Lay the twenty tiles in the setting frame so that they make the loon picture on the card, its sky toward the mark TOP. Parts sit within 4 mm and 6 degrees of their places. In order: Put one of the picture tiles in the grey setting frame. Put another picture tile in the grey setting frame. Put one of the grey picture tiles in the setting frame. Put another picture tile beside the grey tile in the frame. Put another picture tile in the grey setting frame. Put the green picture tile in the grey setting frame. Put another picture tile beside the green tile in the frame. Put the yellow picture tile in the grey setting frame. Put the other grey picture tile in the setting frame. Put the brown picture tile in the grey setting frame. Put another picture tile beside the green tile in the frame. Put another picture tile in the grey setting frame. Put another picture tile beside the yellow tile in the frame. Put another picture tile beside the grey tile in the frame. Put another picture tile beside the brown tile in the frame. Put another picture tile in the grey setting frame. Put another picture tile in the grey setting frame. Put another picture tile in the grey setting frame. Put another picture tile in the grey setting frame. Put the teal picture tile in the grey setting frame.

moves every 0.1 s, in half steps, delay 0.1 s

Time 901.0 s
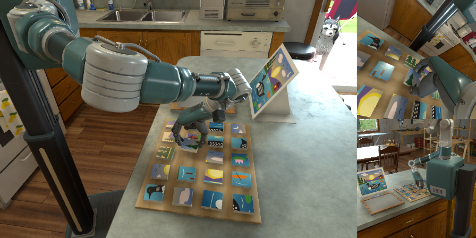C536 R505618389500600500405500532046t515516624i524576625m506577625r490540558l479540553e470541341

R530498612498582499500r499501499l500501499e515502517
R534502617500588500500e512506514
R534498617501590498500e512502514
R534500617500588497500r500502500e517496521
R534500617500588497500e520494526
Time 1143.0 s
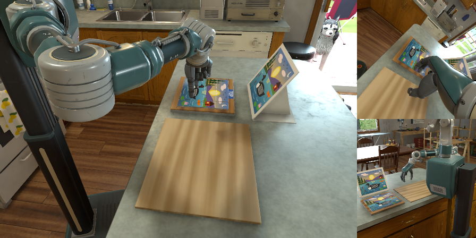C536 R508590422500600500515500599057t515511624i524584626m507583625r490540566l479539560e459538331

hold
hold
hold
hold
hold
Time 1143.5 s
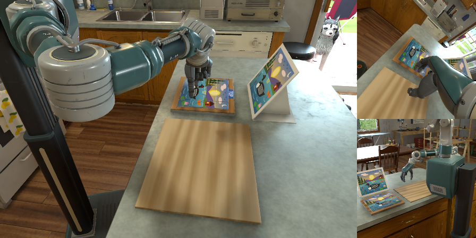C536 R508590422500600500515500599057t515511624i524584626m507583625r490540566l479539560e459538331

done
